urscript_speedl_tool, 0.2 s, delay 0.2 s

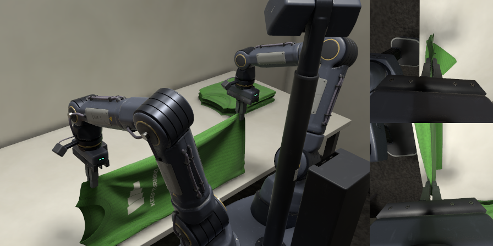R 230 704 1303, 0 100 0, -67 0 74, 5. L -225 706 895, 0 100 0, -67 0 74, 4. Base. Camera 961, 2 49 87, 100 -4 0

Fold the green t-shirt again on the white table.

speedl(in_tool([0.004, -0.003, -0.002, 0.00, 0.00, 0.00]), a=5) # right
rq_move(249) # right
speedl(in_tool([-0.001, 0.000, -0.007, 0.00, 0.00, 0.00]), a=5) # left
rq_move(253) # left
set_base([0.000, 0.000, 0.00])
